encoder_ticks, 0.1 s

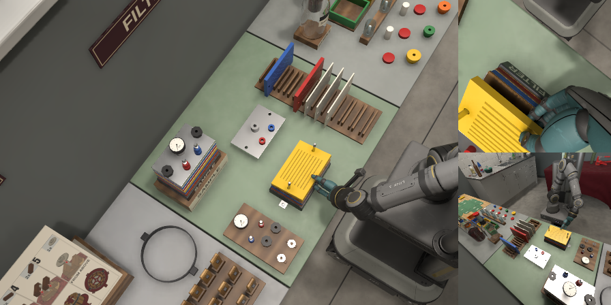R joints 45 -17 101 129 -35 40 -86, 363 218 882, 96 -19 -21, -22 0 -98, 11, tips 15 34 102, 19 58 107, 4 58 107. Torso joints 430. Base. Camera 220 682 2215, 28 -28 -92, -83 -56 -8
2557,1854,3194,3511,1649,2501,1069,11,15,34,102,19,58,107,4,58,107,430,0,0,2048

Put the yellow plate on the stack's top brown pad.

2519,1859,3175,3520,1643,2512,1087,13,15,34,102,19,59,107,4,59,107,430,0,0,2048
